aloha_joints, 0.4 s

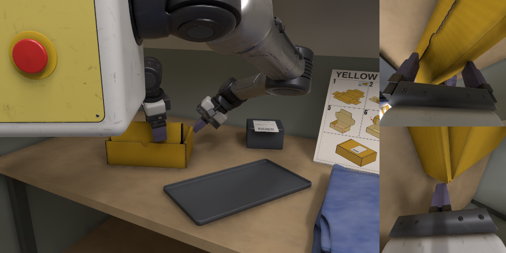R joints 61 38 -80 60 121 -57 6, 627 -239 69, 9 69 -72, 6 72 69, 0. L joints 69 2 -92 88 51 -84 16, 486 -117 118, 31 -4 -95, 91 31 28, 94. Torso joints 392. Base. Camera -415 -222 417, 95 1 -31, 0 -100 -1
[1.196, 0.027, -1.604, 1.534, 0.885, -1.464, 0.287, 1.00, 1.070, 0.672, -1.402, 1.041, 2.113, -0.993, 0.104, 0.00, 0.392, 0.000, 0.000, 0.000]

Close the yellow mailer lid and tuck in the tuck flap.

[1.144, 0.026, -1.608, 1.514, 0.928, -1.462, 0.268, 1.00, 1.125, 0.801, -1.457, 1.239, 1.917, -0.917, 0.101, 0.00, 0.392, 0.000, 0.000, 0.000]
